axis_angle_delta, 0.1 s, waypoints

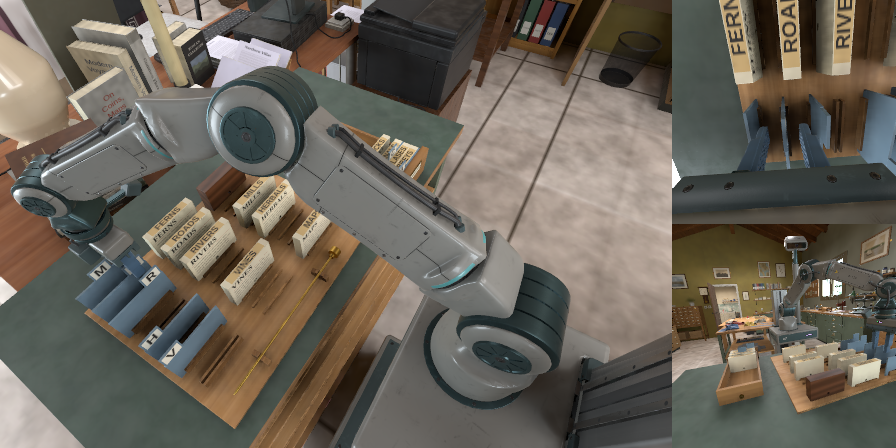R 678 177 103, -1 0 -100, -100 0 1, 36. Base. Camera 156 260 697, 32 -50 -81, -86 -52 -2

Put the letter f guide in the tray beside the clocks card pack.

position: 0.0 0.0 0.0; rotation: -0.17 -0.98 -0.04 0.5; gripper: 0.0
base: 0.0 0.0 0.0
